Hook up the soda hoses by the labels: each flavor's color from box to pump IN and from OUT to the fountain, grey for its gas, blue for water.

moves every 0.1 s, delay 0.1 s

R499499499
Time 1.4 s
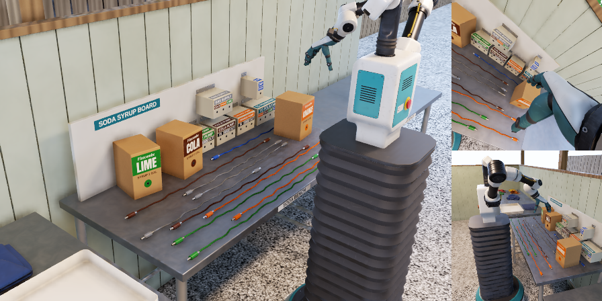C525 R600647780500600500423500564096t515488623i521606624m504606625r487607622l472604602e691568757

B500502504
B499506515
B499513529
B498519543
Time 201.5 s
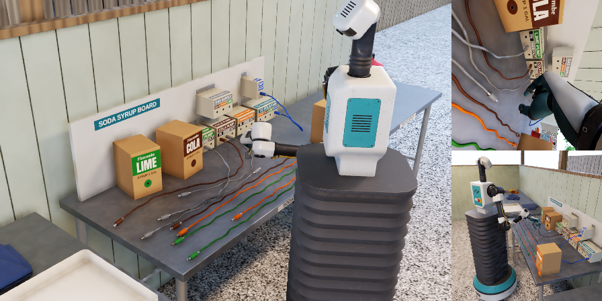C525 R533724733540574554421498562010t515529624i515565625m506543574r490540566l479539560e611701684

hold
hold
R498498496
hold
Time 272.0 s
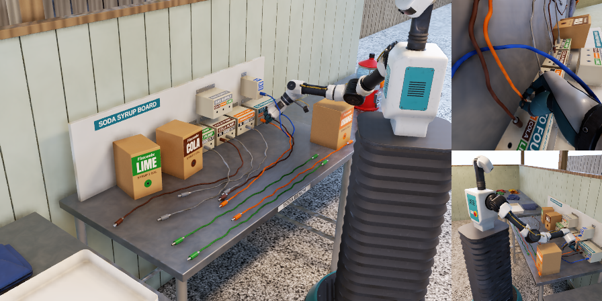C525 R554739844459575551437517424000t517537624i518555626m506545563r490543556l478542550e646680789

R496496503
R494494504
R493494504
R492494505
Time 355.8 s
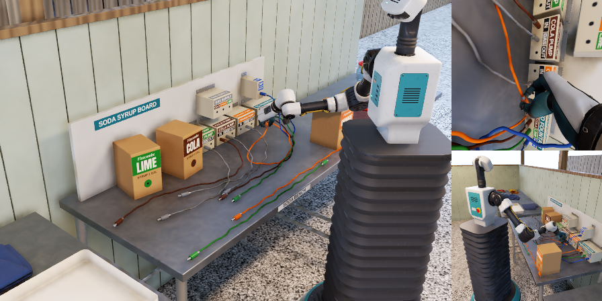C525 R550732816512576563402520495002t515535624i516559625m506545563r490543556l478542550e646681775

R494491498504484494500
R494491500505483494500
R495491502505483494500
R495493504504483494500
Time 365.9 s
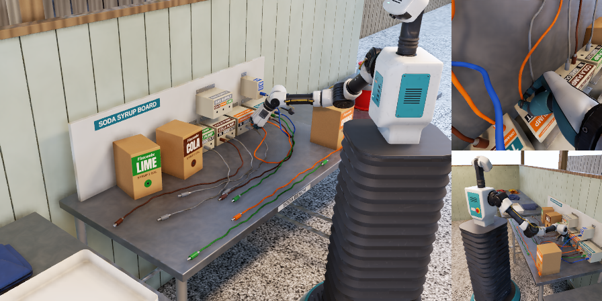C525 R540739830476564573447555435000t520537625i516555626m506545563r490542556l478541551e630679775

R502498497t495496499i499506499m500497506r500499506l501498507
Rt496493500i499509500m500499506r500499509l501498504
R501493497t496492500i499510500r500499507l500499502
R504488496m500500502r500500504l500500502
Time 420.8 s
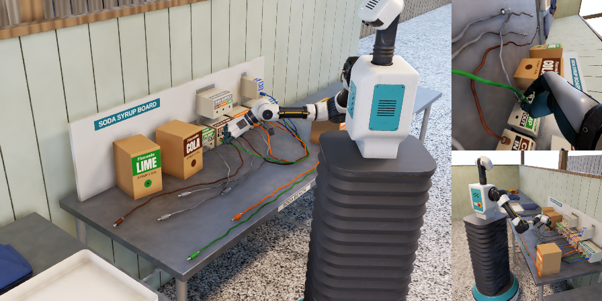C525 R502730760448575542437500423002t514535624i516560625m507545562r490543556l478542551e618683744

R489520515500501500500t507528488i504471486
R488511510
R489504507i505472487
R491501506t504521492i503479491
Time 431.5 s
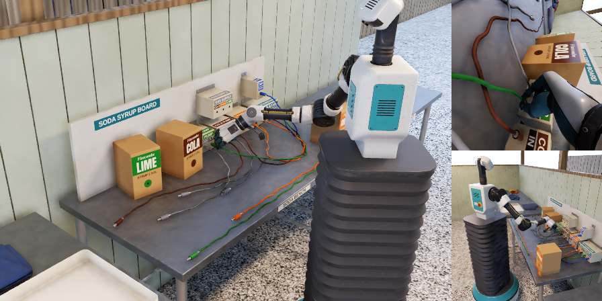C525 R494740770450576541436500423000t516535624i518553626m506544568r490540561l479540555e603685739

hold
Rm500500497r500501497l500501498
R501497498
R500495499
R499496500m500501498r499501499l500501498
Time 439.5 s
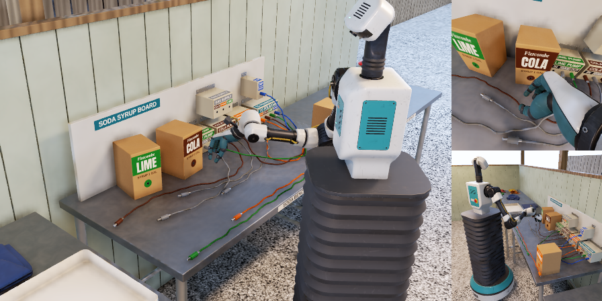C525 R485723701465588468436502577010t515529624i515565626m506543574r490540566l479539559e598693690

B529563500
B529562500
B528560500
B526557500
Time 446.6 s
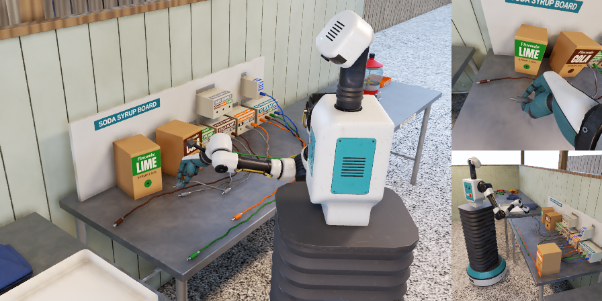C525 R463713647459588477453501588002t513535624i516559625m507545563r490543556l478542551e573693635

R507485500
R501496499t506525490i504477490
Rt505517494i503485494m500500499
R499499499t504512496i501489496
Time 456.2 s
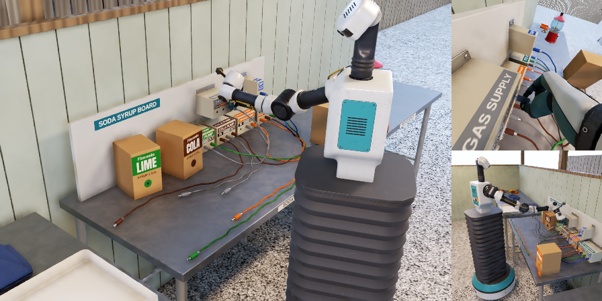C525 R510703799471592527568500573002t515535624i516560625m507545563r490543556l478542551e559664705

hold
hold
R501498499
hold
Rt506522492i504478491
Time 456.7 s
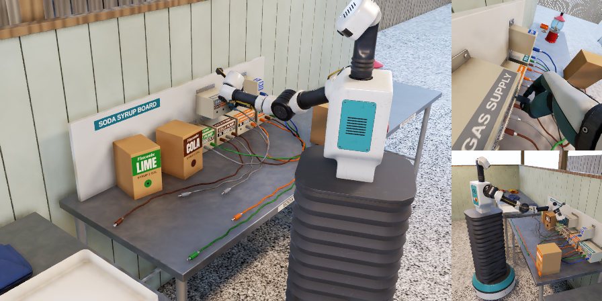C525 R510703799471592527568500573002t515535624i516559625m507545563r490543556l478542551e559664705

hold
Rt504513496i502486495
R500498499t500502499i499498499
Rt499499500i499502500
Rt500497500i500504500
hold
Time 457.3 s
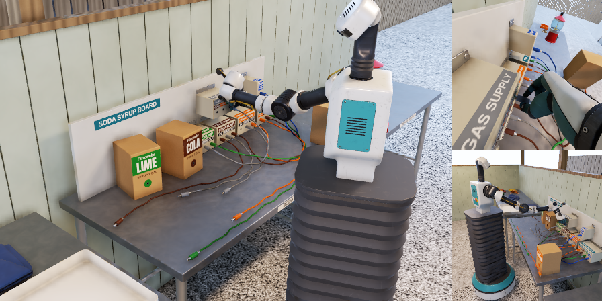C525 R510703799471592527568500573005t514533624i516561625m507545563r490543556l478542551e559664705

Ri500501500
R503498497502500501500t500498500m500499502r500499502l500499501
R508500494505498505500i499500500m500499506r500498504l501498503
R512501491508496509500i499501500m499500505r500496505l501498506
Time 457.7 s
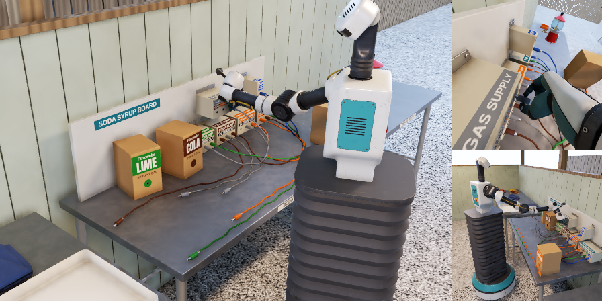C525 R510703799469591528568500573008t515531624i516563625m507544564r490543557l478541551e563669705

R513501489509496511500m499500503r500498506l501498504
R511500490508496509500m500498504r500500504l500500502
Rm500498504r500501503l500500502
R501498498m500499504r500500502
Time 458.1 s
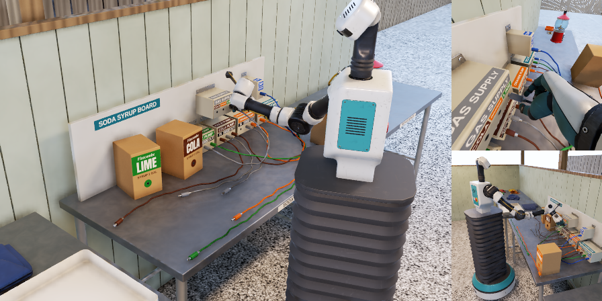C525 R514704795456582536564500577008t514530624i515564625m506543570r490540563l478539556e579679705

R499498499500500501500r500500502
Rm500501502r500500502l500500502
hold
hold
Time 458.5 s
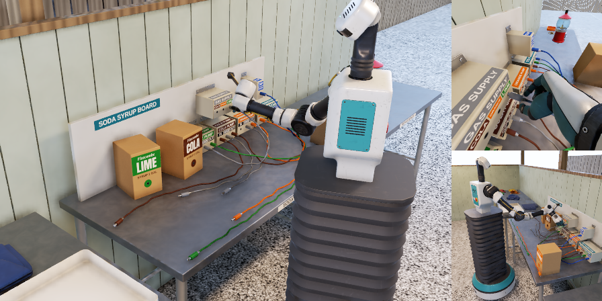C525 R514704795455582536564500577009t515530624i515565625m507543573r490541566l478539559e579679705

Rm500501501
R502497497l501500500
R502497497
hold
hold
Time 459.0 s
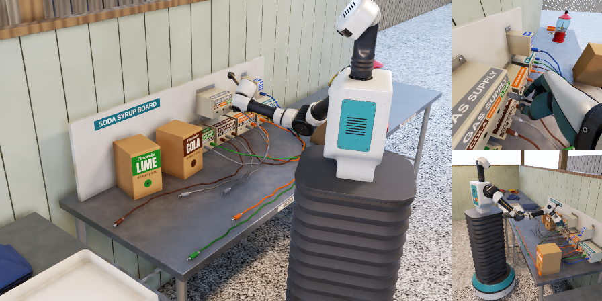C525 R514704795456582536564500577009t515530624i515565625m507544574r490541566l479539559e580680705

Rt500504500i500496500
R501498499
Rt500504500i500496500
Rt500504500i500495500
Rt500504500
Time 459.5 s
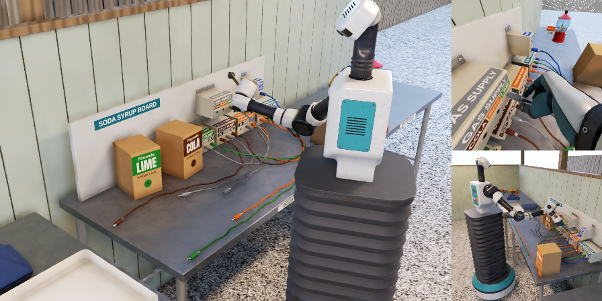C525 R514704795456582536564500577003t515534624i515561625m507544574r490541566l479539559e580680705

Rt500504500i500495500
Rt500504500i500495500
Rt501502499i501497499
Rt501509497i501491497m500500499r500500499l500500499
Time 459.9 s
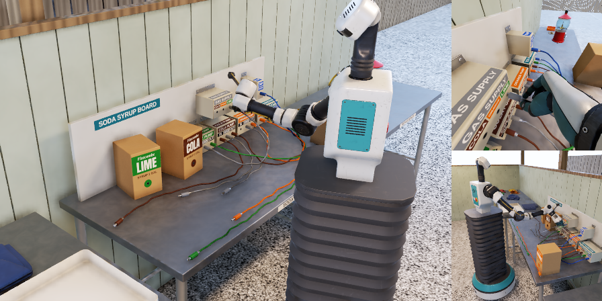C525 R514704795456582536564500577000t515536625i516557626m507544574r490541566l479539559e580680705

Rt502515495i503485494m500500497r500500497l500500497
Rt502517495i503484494
Rm500500497r500500497
Rm500500497r500500497l501501498
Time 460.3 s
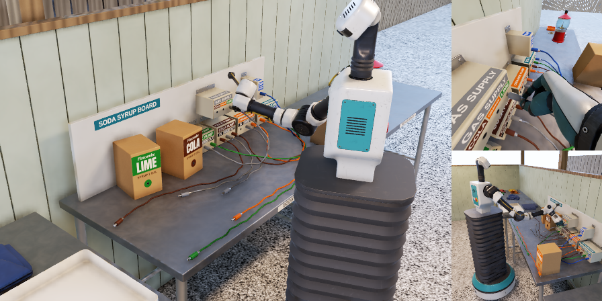C525 R515704795456582536564500577000t515538624i517557626m507544571r490540563l479539556e580680705

Rm500500497l501501498
Ri502483494m500500497r500500497l501501498
Rm500500497r500500497l500500498
R500496499
R500495499m500500497r500501497l500500498
R498495500
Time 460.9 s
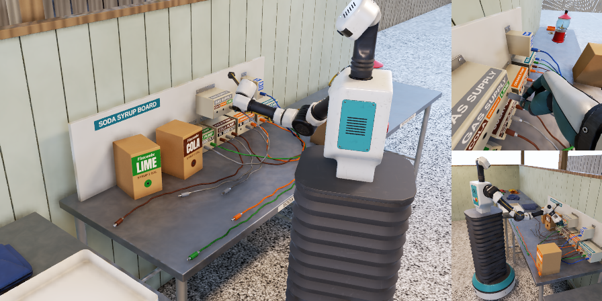C525 R515704795456582536564500577000t515538625i516556626m507544566r490540559l479540553e580679705

R497496501
R495497501m500501498r499501499l500501499
R494497501
hold
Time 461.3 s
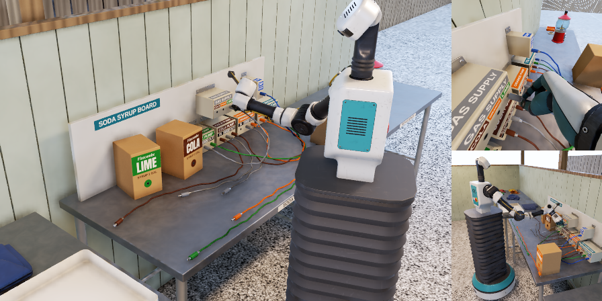C525 R514703795456582536564500577000t513538624i516556626m507545564r490542557l479541552e578679705

hold
hold
hold
R495498502
R493499502
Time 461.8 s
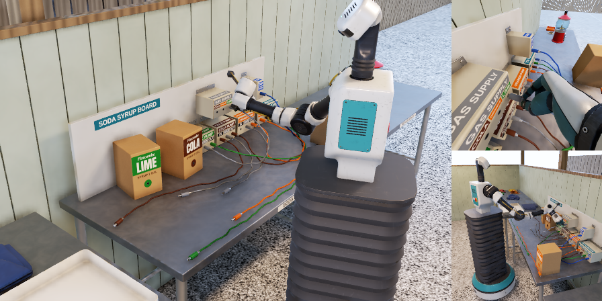C525 R514703796456582536564500577000t513538624i516557626m507545563r490542556l478541551e578679705

R491498502
R490497503
R489496503
R488497503
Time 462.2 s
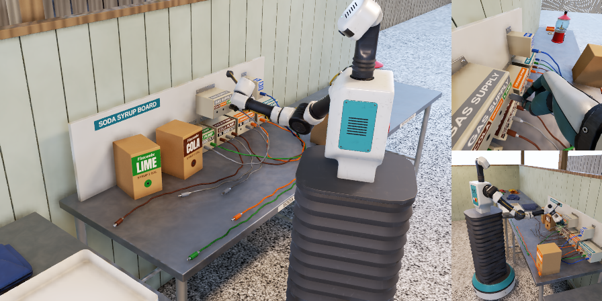C525 R513703796457582536564500576000t511539624i516557626m507545563r490542556l478541551e575678705

R488498503t505509497i502488496r500501500
Rt505508498i502490497m500499502r500500501l500500501
Rm500499503r500500502l500499502
hold
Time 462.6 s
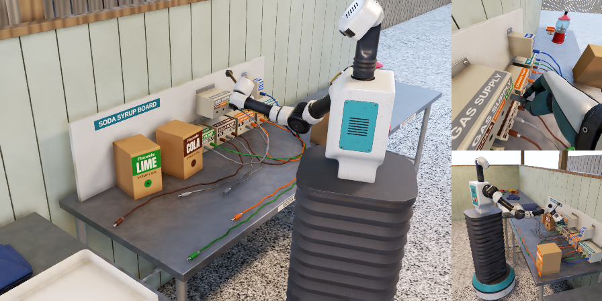C525 R512702797457582537565500576000t511539624i516558627m507544565r490542557l478541552e574677705

Rm500500503r500500502l501499502
hold
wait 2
R497499499t505506498i502490497m500500501r500499501l500500501
R502498497t504500499i501496498m500500502r500500502l500500502
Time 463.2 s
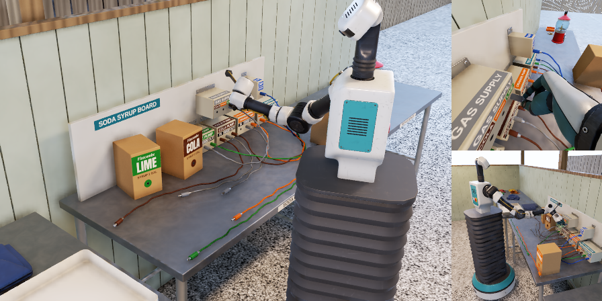C525 R512702797457582537564500576000t511539624i516558627m507544568r490542559l479540554e574677705

R503498497t503493500i500504499m500499504r500500502l500499504
Rt501490500i499507499m499500506r500500502l500499504
R502493496t501490501i499507499m500499504r500500502l501499503
R505488495t500495500m500500502r500500502
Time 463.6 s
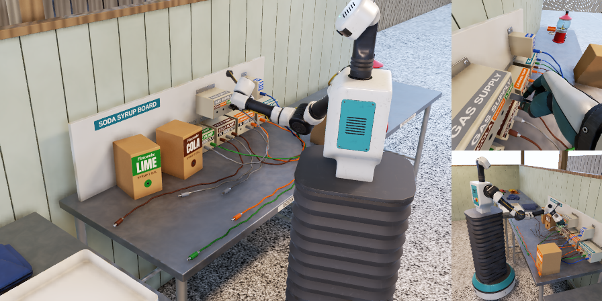C525 R512702796456582536564500577006t515532624i516562625m506544573r490541562l478539558e577678705

R509483493t500498500m500500501r500500502
R511480489i500500501r500500502l500500501
R513476479500497499500
R514475468500492499500i500499500r500499501
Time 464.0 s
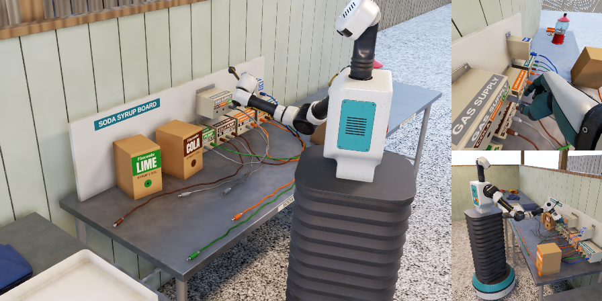C525 R516696793455582536563500577011t515529624i515566626m506544574r490541565l479539560e585679707

R512478463500487499500r500499501
R508482462500484499500
R504487461499482498500
R500492460499481498500
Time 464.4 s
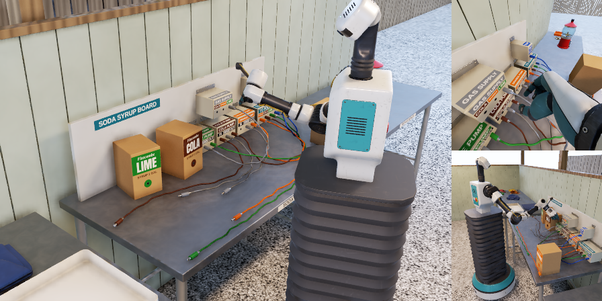C525 R520688777451582528548499588010t515529624i515564625m506544574r490540566l479539560e603679711

R496497460499481498500
R493500459499481498500
R490502460500481498500
R489503461500481499500
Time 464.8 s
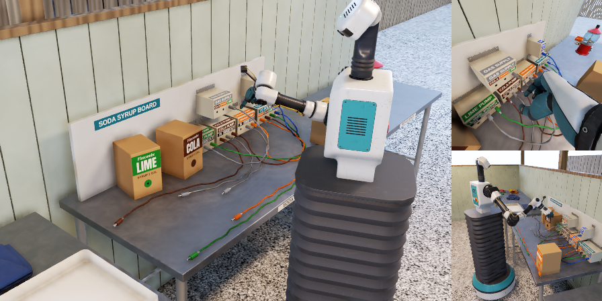C525 R519687762448584515525498597010t515529624i515564625m506544574r490540566l479539560e611677713

R489505462499481499500
R490506462499482498500
R490509463500482498500
R490511464500481499500
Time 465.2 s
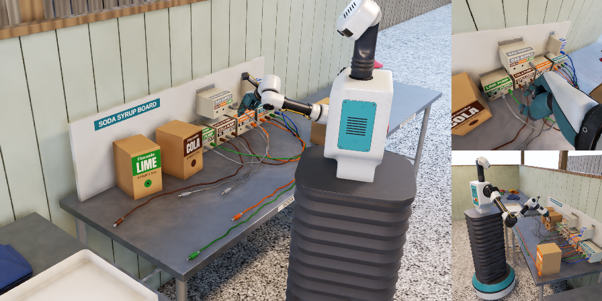C525 R514690743448585498495499600010t515529624i515564625m506544574r490540566l479539560e616681708

R491516465500481499500
R492519466499482499500
R492523468499482498500
R493525470500481498500
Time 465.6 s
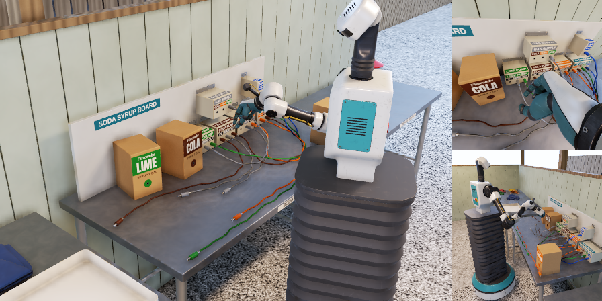C525 R511698729452586484468499595010t515529624i515564625m506544574r490540566l479539560e617688701

R494527472500481499500
R495529474500482499500
R495530475500482499500
R495530475500482498500
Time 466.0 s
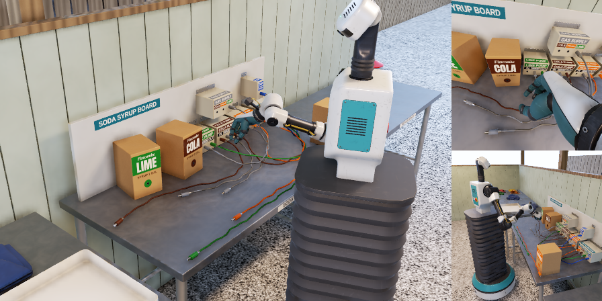C525 R509710717460587472443500582010t515529624i515564625m506544574r490540566l479539560e618693692

R496531477500482498500
R497532478500482499500
R499534480500485499500
R501534483500488499500
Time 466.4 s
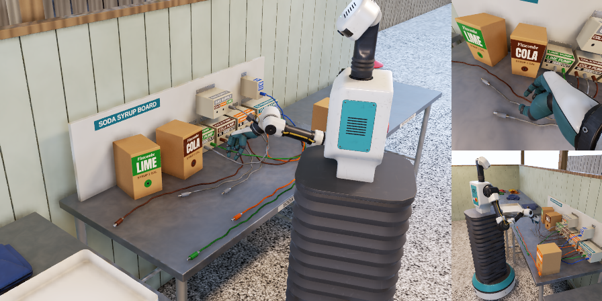C525 R508724707471588463424502565010t515529624i515564625m506544574r490540566l479539560e617697685

R502531487500493499500
R503526491
R503520494
R503514496
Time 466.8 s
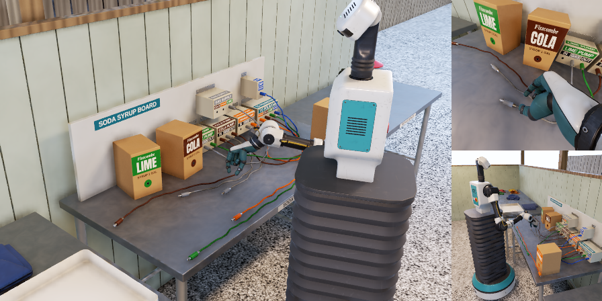C525 R509736702475588461418503558010t515529624i515564625m506544574r490540566l479539560e617700680

R501507498
hold
hold
hold
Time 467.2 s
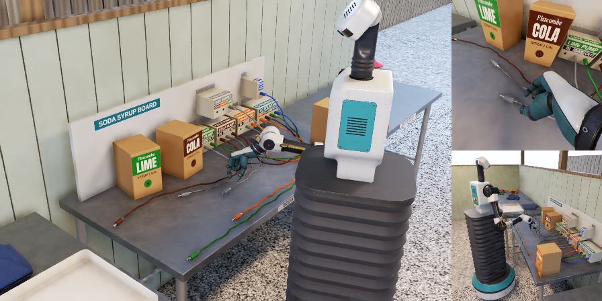C525 R510741701475588461419502558010t515529624i515564625m506544574r490540566l479539560e617700678

hold
hold
R498499500
hold
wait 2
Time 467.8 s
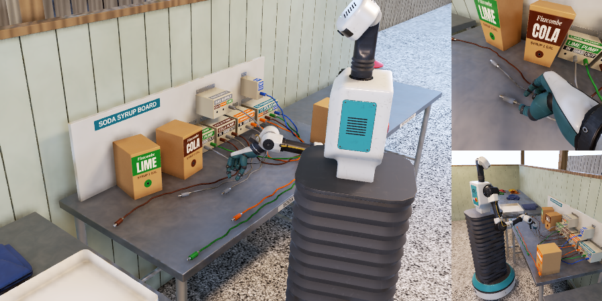C525 R509741702475588461419502558010t515529624i515564625m506544574r490540566l479539560e617701678

R494504491500501500500i500501500
R489509484500502500500
R487512482500502500500
R489513484500502500500
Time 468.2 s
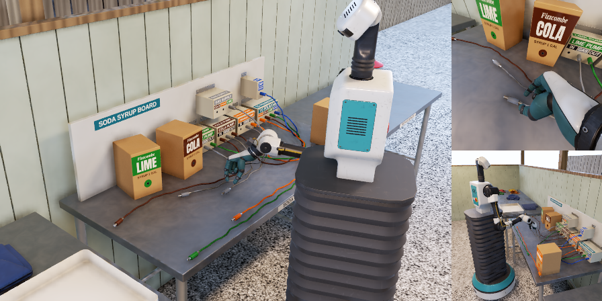C525 R506743698474588461420503559011t515529624i515565625m506544575r490540566l479539560e614703672

R492513489
R496512494
R498510497
R499507498
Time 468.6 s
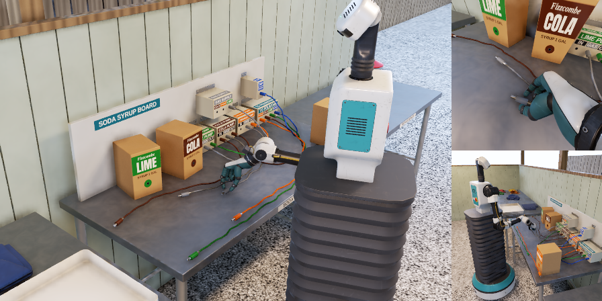C525 R503750694473588461420503561011t515529624i516565625m506544575r490540566l479539560e609705665

R499504499
R500503499
R500502499
hold
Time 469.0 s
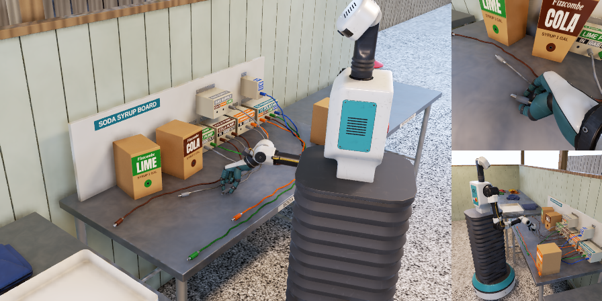C525 R503751694473588461420502561010t515529624i516564625m506544575r490540566l479539560e609705664

Rt500499500i499502500
hold
Rt500504500i499497500
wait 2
Rt500504500i501496500
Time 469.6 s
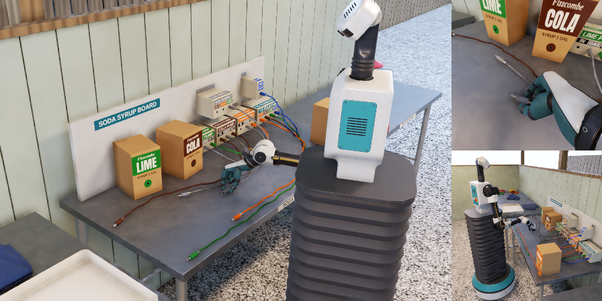C525 R503751694473588461420502560007t515531624i515563625m506544574r490540566l479539560e609705664

Ri501496500
Rt500504500i501495500
Rt500504499i500495499
Rt501515495i502484494m500500497r500500498l500501498
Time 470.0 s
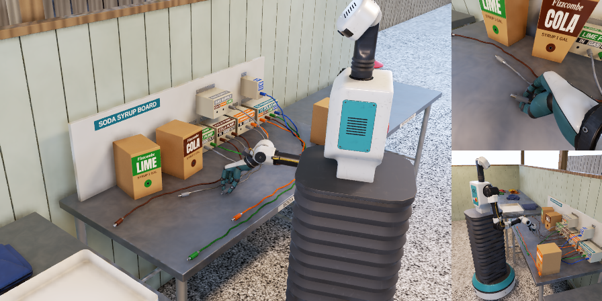C525 R503751694473588462420502561004t515533625i516561626m506544574r490540566l479539560e609705664

Rt502525489i504475488r500500497l501500497
Rt503527488i505473487m500500497l501501497
Rt503528488i505473487m500500497r500500497l501501497
Rm500500497r500500497
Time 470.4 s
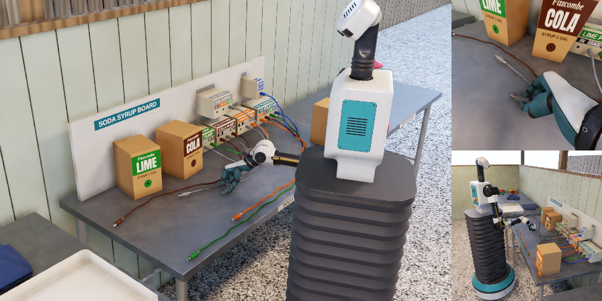C525 R503751694473588461420502561001t516536624i517560625m506544571r490540563l479540557e609705664

Rm500500497l500500498
Rm500500497r500500497l500500498
hold
R501499500m500500497r500501497l500501498
R502482504
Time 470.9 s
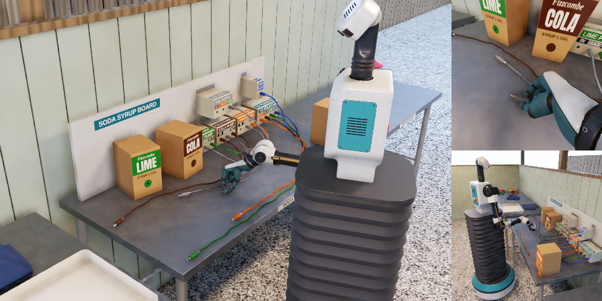C525 R503751694473588461420502560001t515535624i516559625m506544567r490540559l479540554e609705665

R502463510500501500500m500500497l500501498
R503456516500507500500t503525489i505476489m500500497r500501498l500501498
R505462520500514500500t502518493i503483493
R505467523500518500500t501514495i502487495m500501498
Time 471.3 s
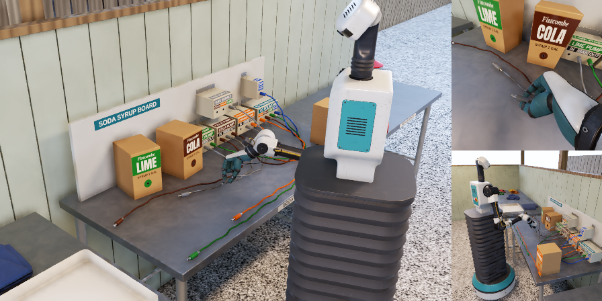C525 R504737699470588463425502566001t515535624i516559625m507544564r490542556l478542551e612703671

R505468524501519500500t502517494i503484494r499501499
R505469524501519500500t501514495i502486495
R505470524501519500500
R506470525500520500500t501512496i502487496r500501500
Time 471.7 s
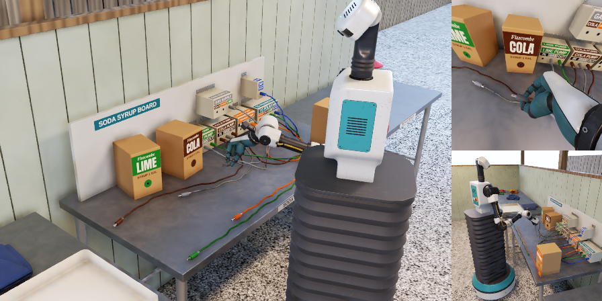C525 R506725710461588473446502584002t515535624i516560625m507545562r490543555l478542551e612702676

R508471525500519499500t501514496i502485495
R509471525501519500500t501512496i502487496
R510472525501519500500t501514495i502485495
R512473525500519500500t502517494i503483494
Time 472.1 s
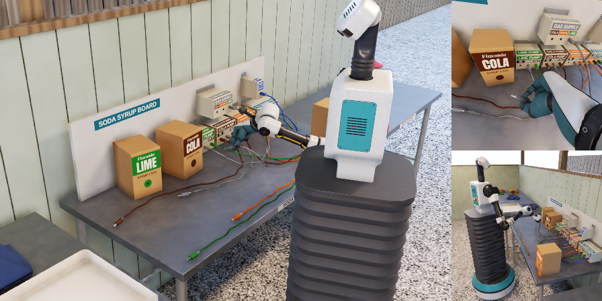C525 R510713722455588486473501596003t515535624i516560625m507545562r490543556l478542551e610699683

R512474525500519499500t501514495i502485495
R511477527501519499500t501512496i502487495
R509479530501520500500
R505484533501519500500
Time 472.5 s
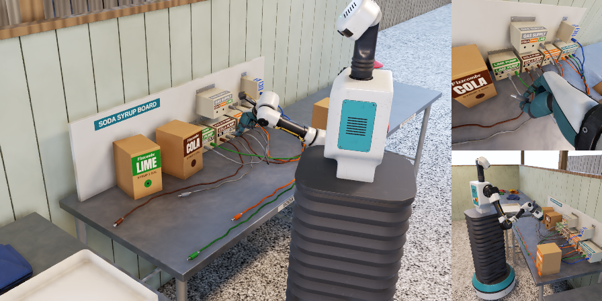C525 R515702734453588499501501600003t515535624i516560625m507545562r490543556l478542551e607695691

R502488535501519499500i502487496
R499493537500520499500
R497497537500520500500t501514495i502486495
R496499537501519500500m500500501
